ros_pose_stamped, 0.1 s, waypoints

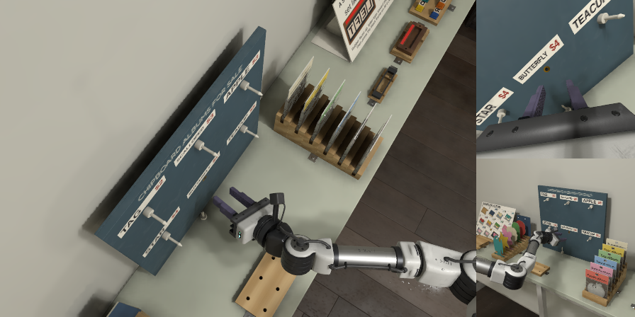R 963 -49 174, 95 -1 -32, -15 -90 -40, 41. Base. Camera 736 147 1162, 26 -27 -93, -73 -68 0
pose: {position: {x: 0.9628, y: -0.0495, z: 0.1742}, orientation: {x: -0.793, y: 0.182, z: -0.568, w: 0.122}}
gripper: {position: 0.0414}
base: {forward: 0.0000, left: 0.0000, turn_left: 0.000}

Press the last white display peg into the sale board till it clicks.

pose: {position: {x: 0.9612, y: -0.0261, z: 0.1337}, orientation: {x: -0.835, y: 0.043, z: -0.543, w: 0.081}}
gripper: {position: 0.0420}
base: {forward: -0.0001, left: -0.0005, turn_left: 0.000}
